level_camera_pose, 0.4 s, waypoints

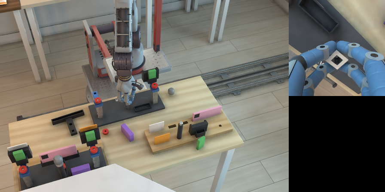R -83 1224 1093, 3 100 1, -44 2 -90, 0, tips 19 -7 145, 18 7 146, -18 8 146, -18 -7 146. Base. Camera 1311, 0 74 67, 100 0 0
R479806523503600501456502410000t500500500i500500500m500500500r500500500 B500500500

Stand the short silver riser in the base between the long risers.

R480811523503600501456502410000t499511494i501483491m501483491r501519490
